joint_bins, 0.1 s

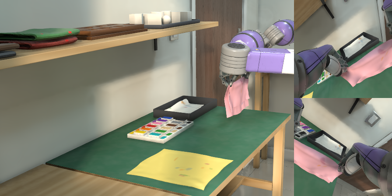R joints 139 52 -95 134 -121 82 -96, 489 -120 175, 11 0 -99, 99 2 11, 0, tips 17 32 124, 23 44 124, 6 43 123, -10 43 56. L joints 128 41 -83 132 56 -96 89, 484 74 175, 11 0 -99, -99 -2 -11, 0, tips 16 -38 123, 24 -47 125, 6 -46 124, -10 -43 56. Torso joints 317. Base. Camera -202 1750 544, 53 -82 -23, -84 -54 -3

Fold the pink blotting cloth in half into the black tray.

125 127 127 124 116 124 128 0 128 128 128 128 128 128 128 128 128 128 128 128 126 128 126 123 117 132 125 0 128 128 128 128 128 128 128 128 128 128 128 128 128 128 128 128
